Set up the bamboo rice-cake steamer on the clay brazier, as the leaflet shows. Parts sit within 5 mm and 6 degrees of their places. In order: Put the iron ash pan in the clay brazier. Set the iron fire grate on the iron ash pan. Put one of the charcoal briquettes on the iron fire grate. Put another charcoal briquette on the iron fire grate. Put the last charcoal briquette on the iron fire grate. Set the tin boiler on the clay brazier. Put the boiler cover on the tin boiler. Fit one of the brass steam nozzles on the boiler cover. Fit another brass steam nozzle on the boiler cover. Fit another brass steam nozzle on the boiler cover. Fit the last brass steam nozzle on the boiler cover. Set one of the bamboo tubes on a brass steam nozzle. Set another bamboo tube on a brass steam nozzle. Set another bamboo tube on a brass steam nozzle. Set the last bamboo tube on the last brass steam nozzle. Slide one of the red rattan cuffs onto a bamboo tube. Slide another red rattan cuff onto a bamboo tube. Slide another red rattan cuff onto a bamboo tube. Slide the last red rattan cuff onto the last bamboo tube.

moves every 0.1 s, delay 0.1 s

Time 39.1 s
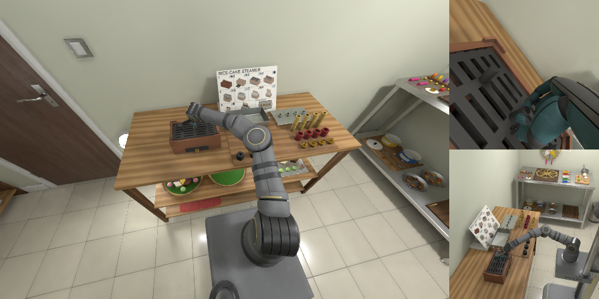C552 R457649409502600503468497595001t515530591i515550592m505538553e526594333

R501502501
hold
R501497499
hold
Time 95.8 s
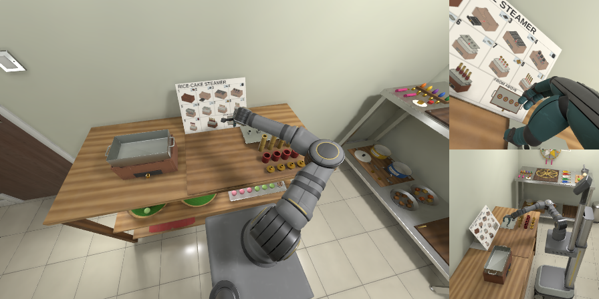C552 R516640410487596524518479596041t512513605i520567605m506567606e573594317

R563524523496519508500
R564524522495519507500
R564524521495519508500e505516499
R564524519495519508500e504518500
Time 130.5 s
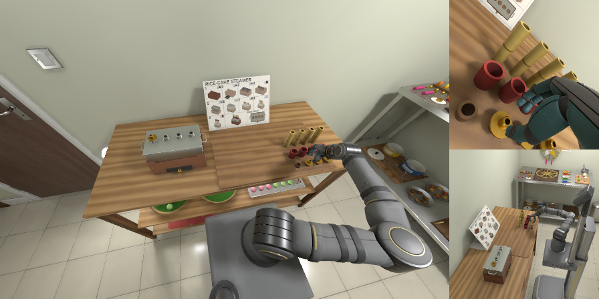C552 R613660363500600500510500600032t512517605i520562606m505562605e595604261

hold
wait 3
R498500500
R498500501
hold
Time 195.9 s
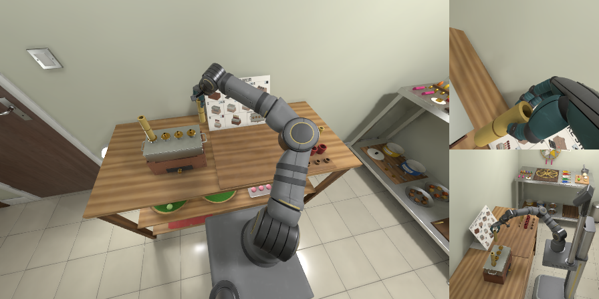C552 R469602398492599513448485584023t513521604i520556606m505557605e548577323

R441482465499487500500t502507499m500496499e466495503
R442482465500487500500e463496502
R442485465500488500500e462498501
R444489466500488501500e462500501
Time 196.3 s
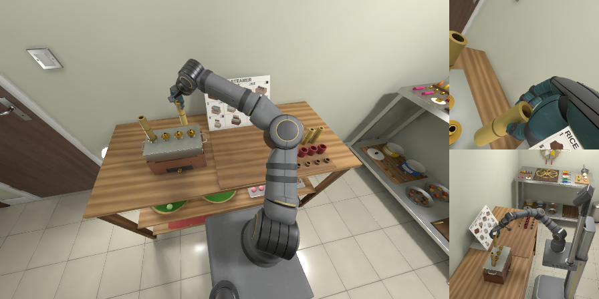C552 R449596387490599511436485575023t514520605i520556606m505556605e537575324

R451496470500490501500e467502501
R464506478500492501500
R478511486500495500500
R489509493
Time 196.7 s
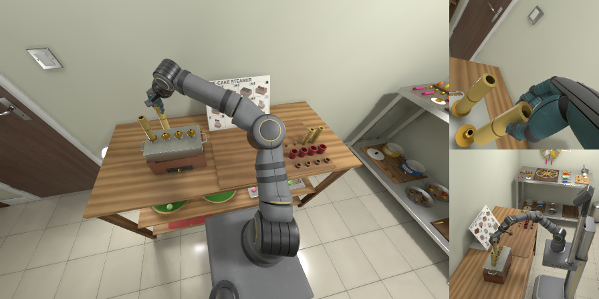C552 R432594377489599510427485567023t514520605i520556606m505556605e526576325

hold
hold
hold
Rt500508499
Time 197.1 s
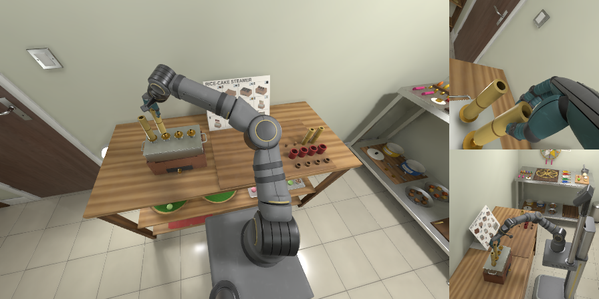C552 R429597375489599509426485565023t514520605i520556606m505556605e524577325

hold
hold
R502499500
hold
hold
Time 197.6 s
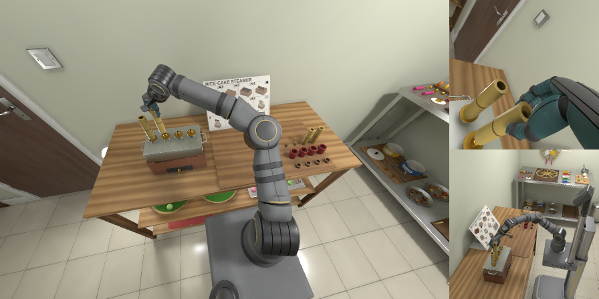C552 R429597375489599509426485565023t514520605i520556606m505556605e525577325

hold
R502504501499500500500
R502508502499500499500
R502512502
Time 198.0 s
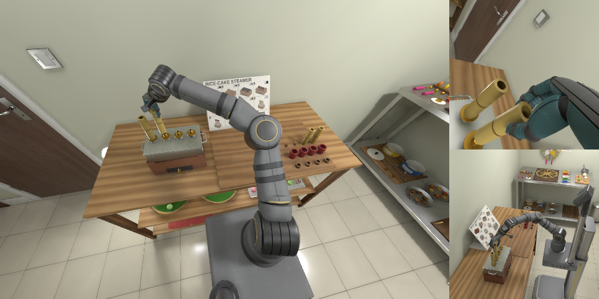C552 R429597375489599509426486565023t514520605i520556606m505556605e525577325

R502513501
R501515501t499508498
R501516500
R501512500
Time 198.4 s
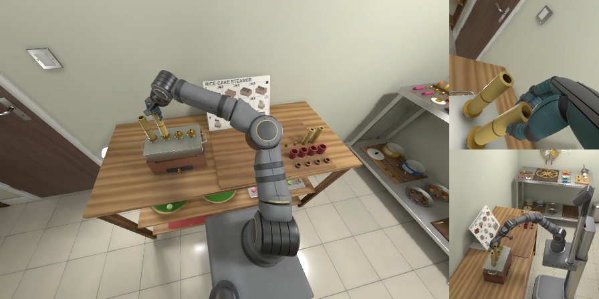C552 R430602375490599508426487566023t513520605i520556606m505556605e526577326

R501507500
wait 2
Rt501506499i500497499m500498499
Rt500502500i500499500m500499500
Rt500499500i500501500m500501500
Rt500499500i500501500m500501500
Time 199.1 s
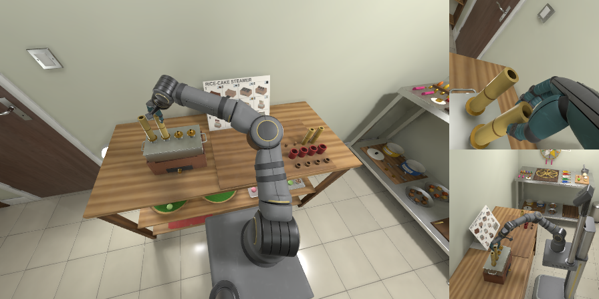C552 R430604375490599508426487566024t513519605i520556606m506556605e527578326

Rt500498500i500502500m500502500
Rt500498500i500503500m500503500
Rt500495500i500506500m500506500
Rt500491500i500511500m500511500
Rt500493500
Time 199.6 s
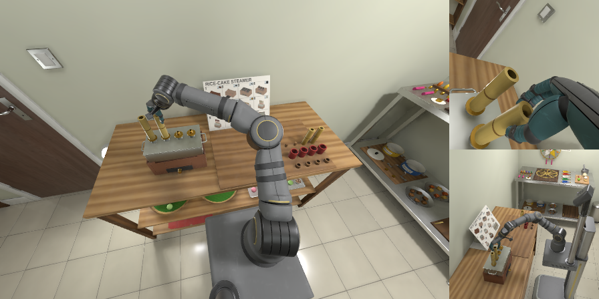C552 R430605375490599508426487566033t512516605i520561606m506561605e527578326

hold
hold
hold
R501498500
R501487500
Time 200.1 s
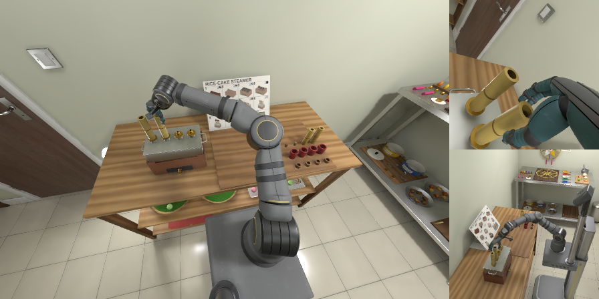C552 R430604375490599508426487566047t512510605i520569606m506569605e527578326

R504476502
R518475511500503500500e505496498
R536484521500507500500
R551496531500510500500
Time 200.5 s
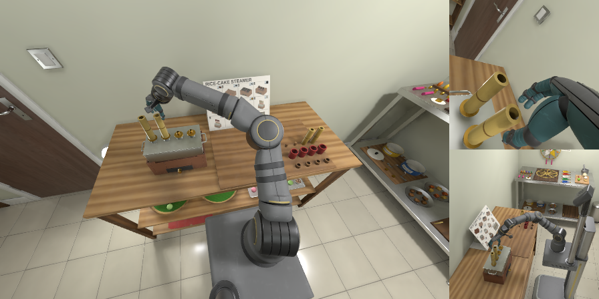C552 R432598377490599509427487567047t512510605i520569606m506569605e526577325

R559505535500511500500
R562511537500511500500e539504499
R563513538500512500500e538506498
R563514538500512500500e535507498
